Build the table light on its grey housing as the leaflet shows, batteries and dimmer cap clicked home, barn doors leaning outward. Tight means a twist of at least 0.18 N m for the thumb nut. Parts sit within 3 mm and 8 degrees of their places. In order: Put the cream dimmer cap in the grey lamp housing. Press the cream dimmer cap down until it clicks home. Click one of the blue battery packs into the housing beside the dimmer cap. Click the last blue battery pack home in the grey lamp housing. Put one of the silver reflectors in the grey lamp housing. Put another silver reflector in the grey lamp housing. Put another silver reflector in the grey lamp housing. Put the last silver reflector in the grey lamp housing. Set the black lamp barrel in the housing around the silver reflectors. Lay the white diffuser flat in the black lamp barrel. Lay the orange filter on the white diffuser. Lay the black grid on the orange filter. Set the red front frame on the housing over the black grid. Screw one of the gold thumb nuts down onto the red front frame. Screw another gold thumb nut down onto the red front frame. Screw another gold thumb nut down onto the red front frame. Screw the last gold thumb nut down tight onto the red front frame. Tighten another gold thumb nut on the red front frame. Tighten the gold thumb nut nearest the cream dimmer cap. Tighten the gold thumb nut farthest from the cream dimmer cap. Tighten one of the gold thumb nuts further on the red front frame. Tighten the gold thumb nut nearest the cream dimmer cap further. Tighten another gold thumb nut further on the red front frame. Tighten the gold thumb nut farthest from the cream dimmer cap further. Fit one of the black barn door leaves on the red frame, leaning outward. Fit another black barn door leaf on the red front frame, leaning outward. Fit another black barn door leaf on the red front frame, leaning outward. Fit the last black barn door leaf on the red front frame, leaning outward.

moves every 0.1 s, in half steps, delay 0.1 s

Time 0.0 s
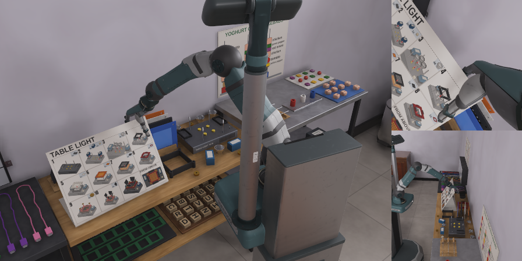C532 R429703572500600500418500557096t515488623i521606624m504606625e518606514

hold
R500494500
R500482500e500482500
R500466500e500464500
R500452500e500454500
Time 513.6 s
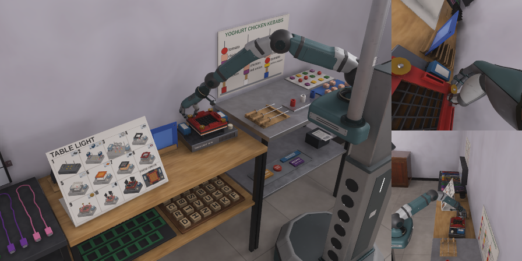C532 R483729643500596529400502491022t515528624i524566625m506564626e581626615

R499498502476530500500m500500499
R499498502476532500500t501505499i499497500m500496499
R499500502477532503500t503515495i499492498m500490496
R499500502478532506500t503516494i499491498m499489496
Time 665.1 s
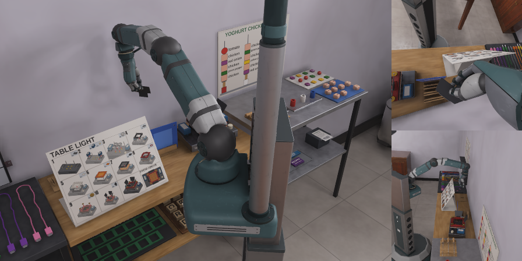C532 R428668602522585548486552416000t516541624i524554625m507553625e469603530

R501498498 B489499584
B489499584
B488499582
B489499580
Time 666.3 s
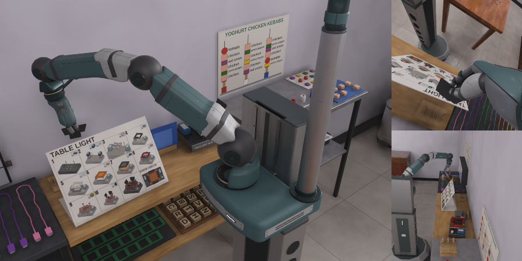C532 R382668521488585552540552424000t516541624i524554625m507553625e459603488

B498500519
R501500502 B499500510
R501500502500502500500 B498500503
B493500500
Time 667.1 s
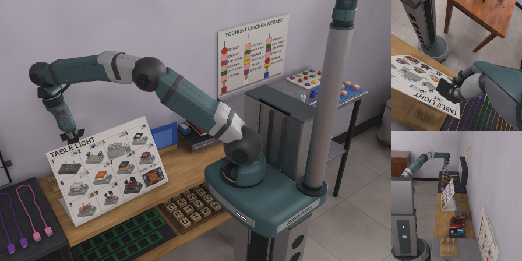C532 R385668517486585551543552426000t516541624i524554625m507553625e463603488

B458500497
B453500497
B447500497
B442500497
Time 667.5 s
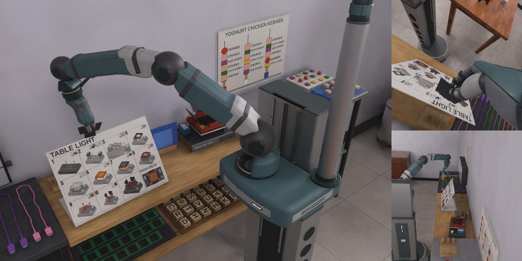C532 R399668528487585551542552426000t516541624i524554625m507553625e477603499

B438500497
B435500497
B432500497
B428500497
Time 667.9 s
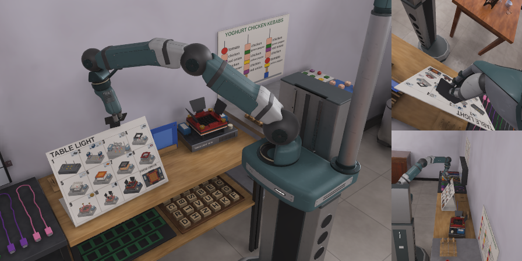C532 R423668547487585551542552425000t516541624i524554625m507553625e503603519

B426500497
B425500497
B425500496
B425501496
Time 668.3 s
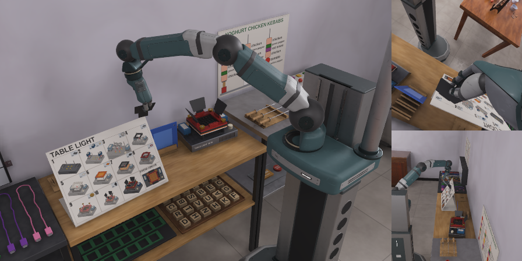C532 R446668564487585551541552425000t516541624i524554625m507553625e523603533

B426501497
B427500499
B429500500
B432500498
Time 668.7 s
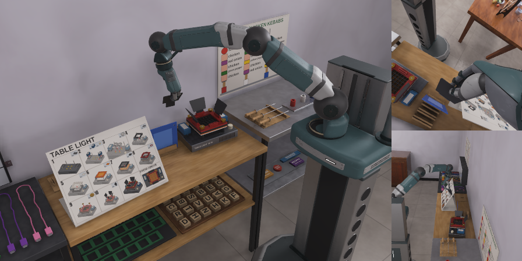C532 R472668584488585552540552425000t516541624i524554625m507553625e548603552

B435500497
B440500497
B444500497
B449500497
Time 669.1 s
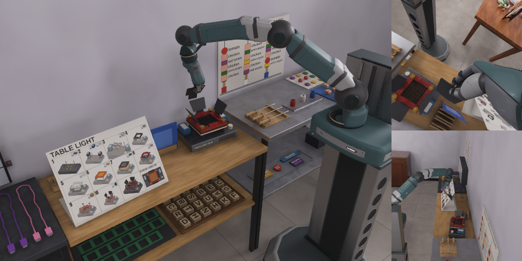C532 R495668600488585552540552424000t516541624i524554625m507553625e571603568

B454500498
B461500498
B467500499
B474500499
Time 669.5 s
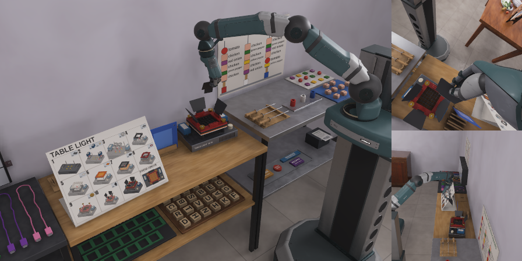C532 R511668612488585552539552424000t516541624i524554625m507553625e587603580

B481500499
B488500500
Rt501513495i499494498m498491495 B494500501
hold
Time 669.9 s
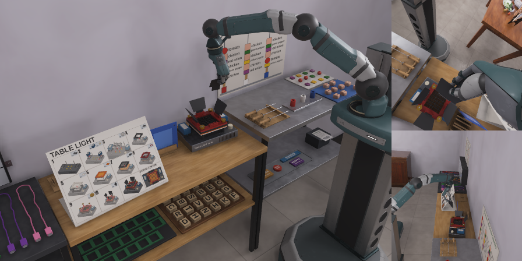C532 R519668618489585552539552424000t516541624i524554625m507553625e595603585

hold
hold
hold
hold
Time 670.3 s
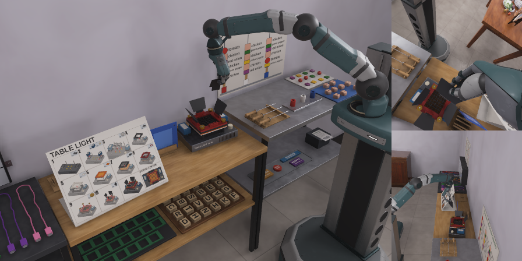C532 R519668618489585552539552424000t516541624i525554625m506553625e595603585

R499514498
R497534499
R493564498500498500500
R491588497
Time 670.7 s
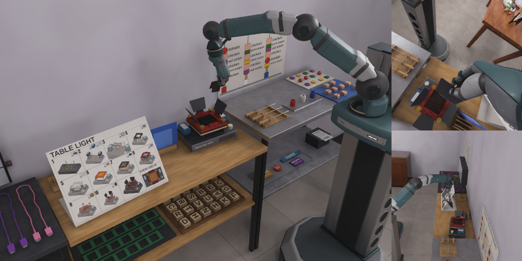C532 R519671617489585552539552424000t516541624i525554625m506553625e595603585

R490606495500498500500
R491610497500498500500
R493606498
R494596500500498500500
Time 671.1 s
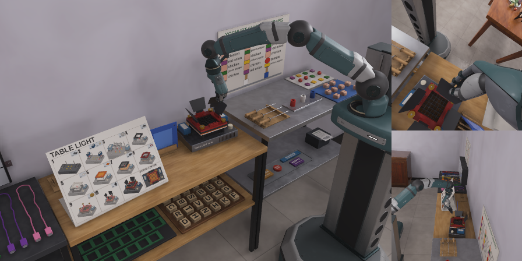C532 R516692616488585551541551424000t516541624i525554625m506553625e590610586

R497570499
R499542498
R500518500
hold
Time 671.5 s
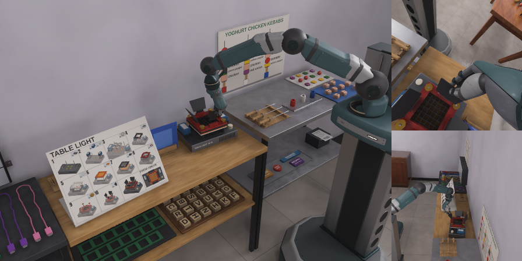C532 R515707616488585551541551425000t516541624i525554625m506553625e586617586

Ri498493497m500492496
R500500500
hold
hold
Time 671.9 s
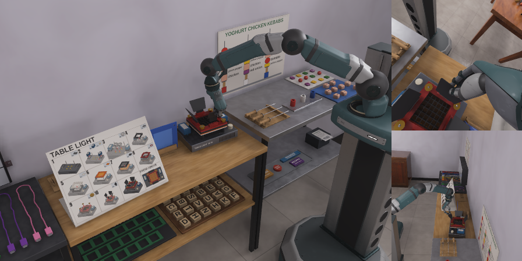C532 R515708616488585551541551425000t516541624i524554625m507553625e586617587

hold
R500500500500498500500
R500502500499498498500
R501504502498496494500
R499508503498496492500
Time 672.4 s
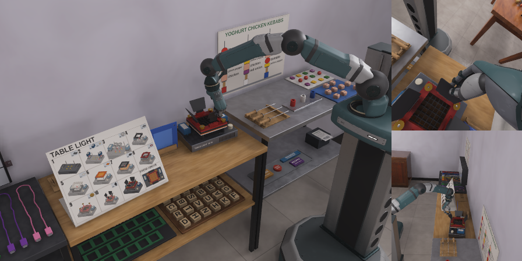C532 R516709616488586550543550425000t516541624i524554625m507553625e586619587

R497508503498496492500
R497508503498496492500
R499510503
R500510500499498498500
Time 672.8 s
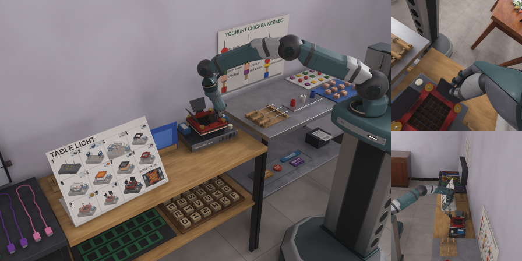C532 R515710617491587548547546425000t516541624i524554625m507553625e584623588

R500510500
R500508500
R498508501
R499508503
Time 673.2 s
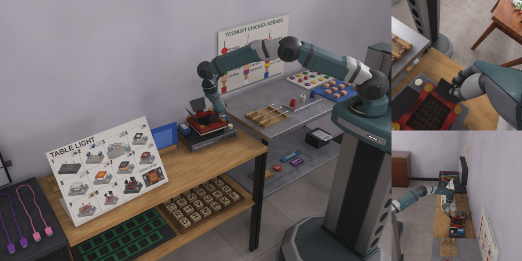C532 R515712617491587548548546425000t516541624i524554625m507553625e583625588

hold
hold
hold
R499500504
R499496504m498491495
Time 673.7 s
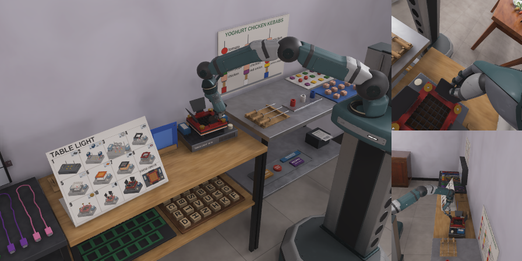C532 R515712617491587548548546425000t516541624i524554625m507553625e583625588

R501490504
R501488502
R500490500
Rm500492496
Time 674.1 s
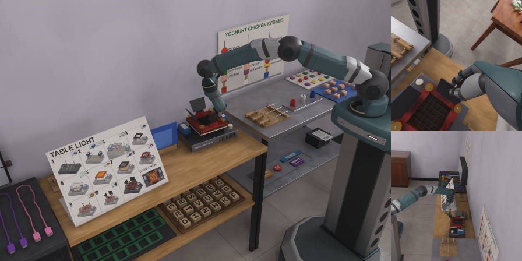C532 R515710617491587548548546425000t515541624i524554625m505553625e584624588

R499498498
hold
hold
hold
R501500497501500502500
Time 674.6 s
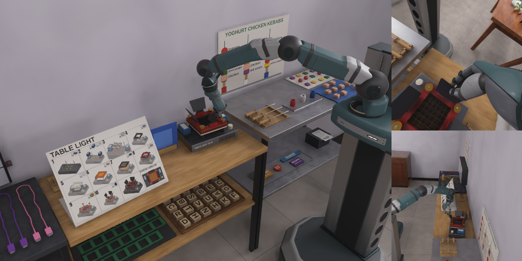C532 R515710617491587548548546425000t516541624i524554625m506553625e584624588

R501502497
R501504497501502504500
R501508497501502504500
R502508499
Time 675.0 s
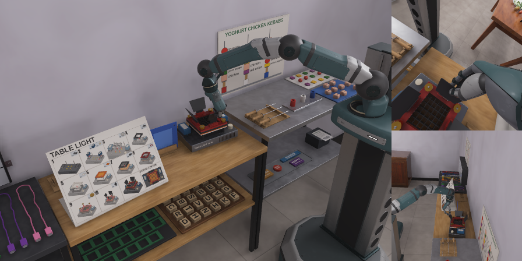C532 R515710617490587549546548425000t516541624i524554625m506553625e584622587

R502508499501500502500
R500508500
R500508500
R501508502
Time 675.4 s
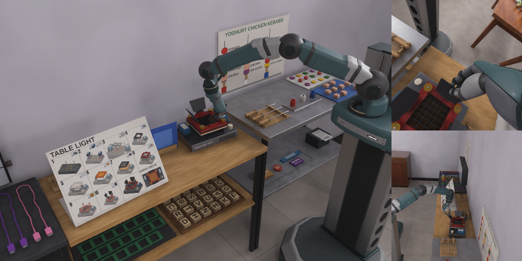C532 R515712617489586549546548425000t516541624i524554625m506553625e584622587

hold
R500502500
hold
hold
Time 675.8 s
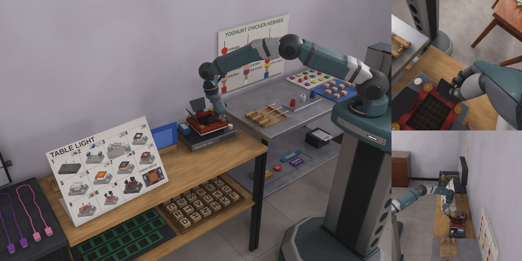C532 R515713617489586549546548425000t516541624i524554625m506553625e584622587

hold
R497502503
R496504506500502500500
R494506508
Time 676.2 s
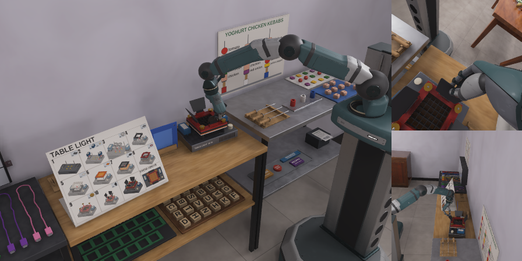C532 R515713617489586549546548425000t516541624i524554625m506553625e584623587

R496506508
R497504505
hold
hold
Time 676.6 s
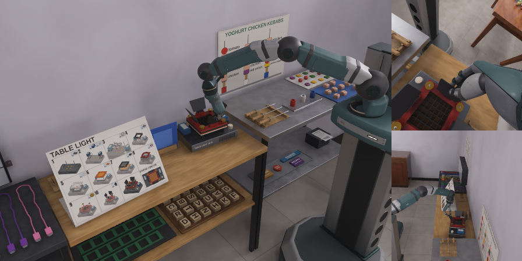C532 R514714618489586549545548425000t515541624i524554625m506553625e583625588

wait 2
Rt501507498i499497499m500496498
Rt499500500i500499500m500499500
Rt500498500i500502500m500502500
Rt500496500i500504500m500504500
Rt500495500i500506500m500506500
